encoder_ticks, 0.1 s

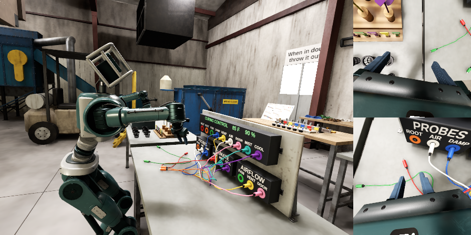R joints 99 24 -106 100 69 -56 57, 531 -10 120, 46 25 -85, 47 -88 0, 38. L joints -29 89 47 121 92 -85 16, 396 386 223, 36 -9 -93, -25 -97 0, 110. Torso joints 334. Base. Camera 77 -1038 469, 35 92 -16, 94 -35 5
3171,2320,838,3189,2831,1407,2702,38,1716,3058,2588,3428,3098,1078,2233,110,334,0,0,2048

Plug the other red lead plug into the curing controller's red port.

3122,2223,843,3037,2879,1454,2576,38,1716,3058,2588,3428,3098,1079,2233,110,335,0,0,2048
